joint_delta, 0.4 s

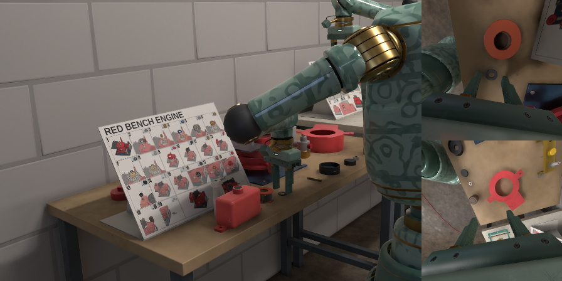R joints 110 66 -80 96 153 -143 2, 467 -405 1111, 0 0 -100, 100 -10 0, 64. L joints 65 37 -88 115 89 -101 7, 378 132 782, 1 -1 -100, 98 -22 1, 44. Torso joints 302. Base. Camera -383 1244 1263, 66 -71 -24, -74 -67 -5

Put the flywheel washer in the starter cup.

R500499500499500500500500 L487498498487482513488460 B500500500
